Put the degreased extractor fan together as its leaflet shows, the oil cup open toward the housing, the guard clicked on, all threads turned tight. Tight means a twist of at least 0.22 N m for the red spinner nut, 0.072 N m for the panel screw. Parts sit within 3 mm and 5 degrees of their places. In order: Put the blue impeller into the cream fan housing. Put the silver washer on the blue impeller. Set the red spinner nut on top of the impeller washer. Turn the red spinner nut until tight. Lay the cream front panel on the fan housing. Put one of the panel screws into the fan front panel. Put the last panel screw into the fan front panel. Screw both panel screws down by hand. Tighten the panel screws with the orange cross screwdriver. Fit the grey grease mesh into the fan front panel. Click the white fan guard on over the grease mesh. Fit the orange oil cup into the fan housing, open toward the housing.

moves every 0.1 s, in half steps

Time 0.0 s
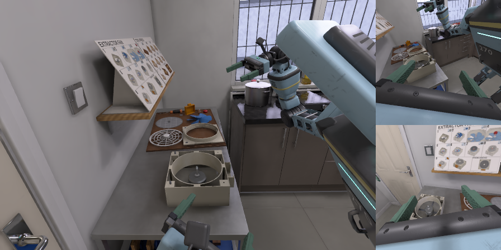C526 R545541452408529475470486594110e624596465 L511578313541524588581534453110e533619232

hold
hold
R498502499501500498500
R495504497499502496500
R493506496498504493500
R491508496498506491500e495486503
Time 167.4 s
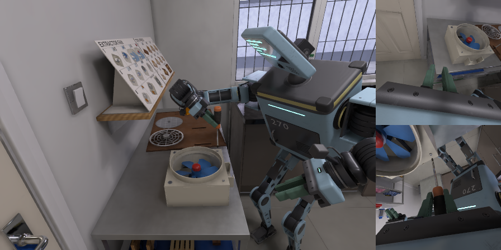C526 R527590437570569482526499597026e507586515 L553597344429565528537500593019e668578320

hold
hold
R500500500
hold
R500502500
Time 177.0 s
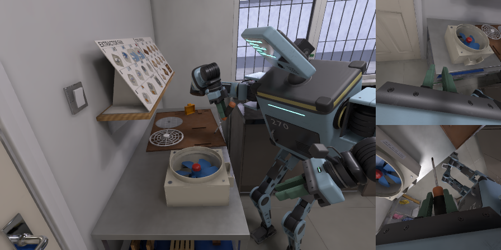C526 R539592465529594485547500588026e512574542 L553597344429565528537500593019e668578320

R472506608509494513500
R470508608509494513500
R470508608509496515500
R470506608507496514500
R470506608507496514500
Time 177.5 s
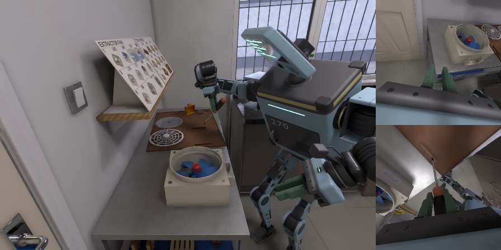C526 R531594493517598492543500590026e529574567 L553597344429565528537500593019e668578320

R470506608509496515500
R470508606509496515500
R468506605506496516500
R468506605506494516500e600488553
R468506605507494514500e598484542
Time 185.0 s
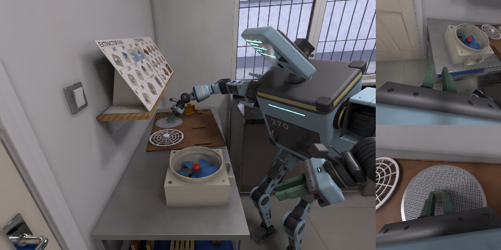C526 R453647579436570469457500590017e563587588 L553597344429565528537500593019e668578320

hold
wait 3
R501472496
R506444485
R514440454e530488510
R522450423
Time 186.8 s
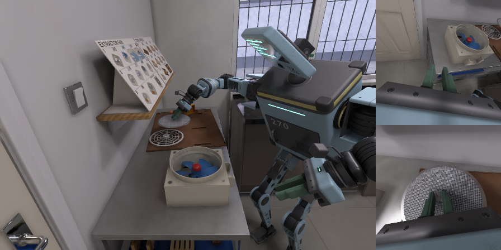C526 R470618520434570471459500591017e563579589 L553597344429565528537500593019e668578320

R528462402500502500500
R528462400
R528466400
R529470398498502499500
R529478398
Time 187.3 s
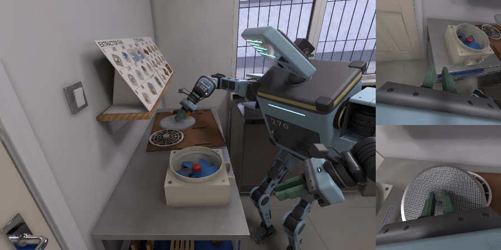C526 R478608493434570472461500592017e544576580 L553597344429565528537500593019e668578320

R529482396
R530490394e411476421
R530494394500502500500e413476407
R530498394e419476398
R530504394e429480391
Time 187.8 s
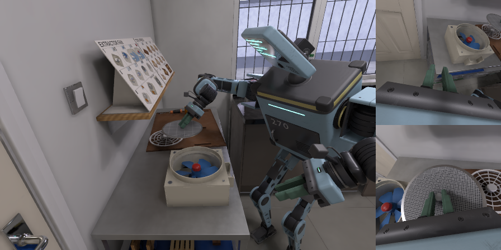C526 R486606465434570473462500593017e521570557 L553597344429565528536500593019e668578320

R530506394e439482385
R530510394500500500500e449488379
R529512396500502500500e458496375
R529516396e468496376
R531518397 Le502498501
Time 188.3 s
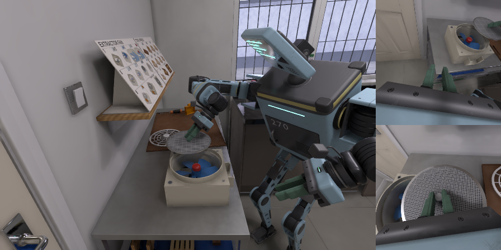C526 R494609436433570474463500593017e508567525 L553597344429565528536500593019e667579319

R531516397
R529518396498502499500
R527522404
R518508439
hold
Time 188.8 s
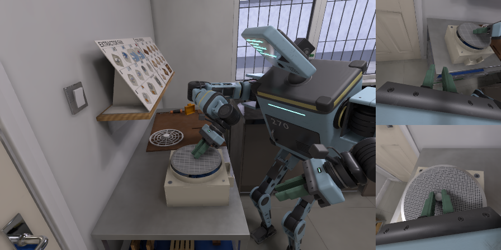C526 R501614412433570475465500594017e507569497 L553597344429565528536500593019e668578320

hold
hold
R500510500502500501500
R500520500504500501500
R498524501
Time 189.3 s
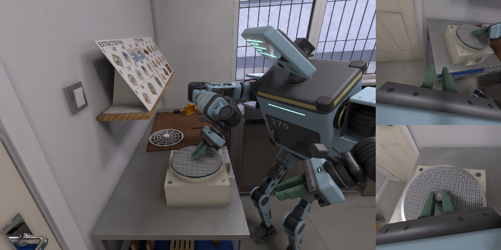C526 R501616412433570475464499593017e507570496 L553597344429565528537500593019e668578320

R498520501
R500520500
R500520500
R500514500
hold
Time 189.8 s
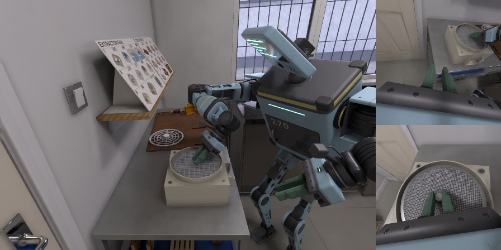C526 R501620412433570475464499593017e507573496 L553597344429565528537500593019e668578320

hold
R502504501502500501517
hold
R500500500
hold
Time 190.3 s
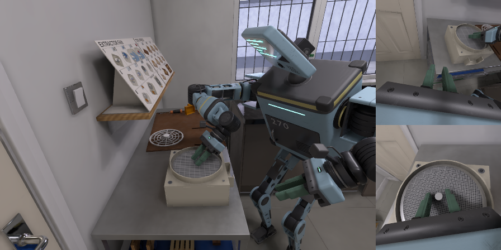C526 R501621412433570475464499593034e507573496 L553597344429565528537500593019e668578320

R498484501
R499456502
R497440510
R489442526498498499500
R476462552e495476567
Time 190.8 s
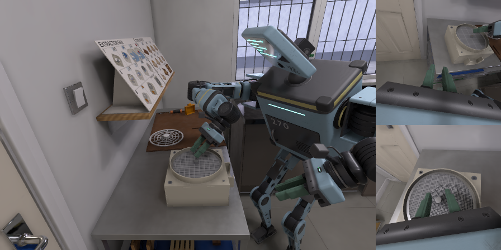C526 R500610414433570475464499593034e507568500 L553597344429565528537500593019e668578320

R465490578500496500500
R459510593500494500500
R458518597500496500500
R459520595499496502500e518516614
R461522593499496502500e527512617
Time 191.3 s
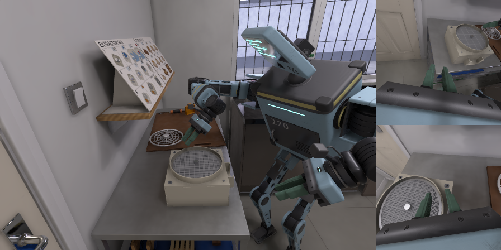C526 R490612438434569472460499592034e509569529 L553597344429565528537500593019e668578320

R461524593500496500500
R459528593500496500500
R459536593500494500500
R462534591
R462536589499496502500
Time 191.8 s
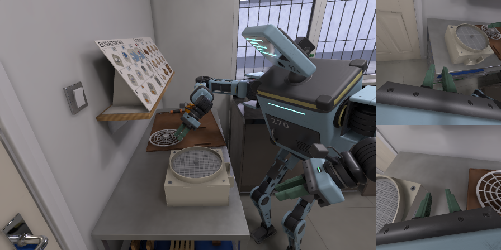C526 R479620463435569468456500590034e521575558 L553597344429565528537500593019e668577320

R460536589499496502500
R462536591500496500524
R462534591498494499500
R462532591
R461530593500496500500e555506543
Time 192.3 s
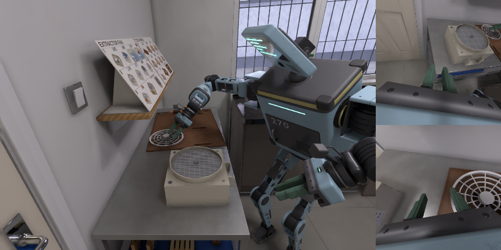C526 R468629488436568465452501588058e538577575 L553597344429565528537500593019e668577320

R461530593500494500500e549506534
R459528593e544504528
R460524591499496502500e536500520
R462528591499494502500e529500516
R469520572e518498511
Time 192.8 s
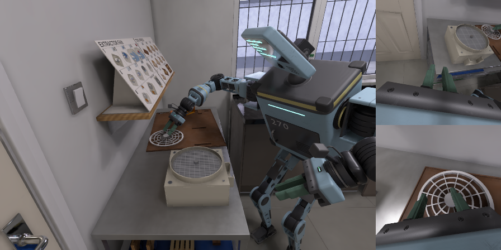C526 R457637513437567461448501585058e548578583 L553597344429565528537500593019e668578320

R485510535e508500502
hold
hold
R500500500
hold
R500500500
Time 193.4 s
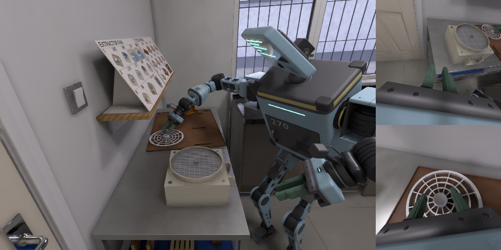C526 R455638517437567461448501585058e549578583 L553597344429565528537500593019e668578320

R501512498
R501536498
R500544500
R500530500
R500514500
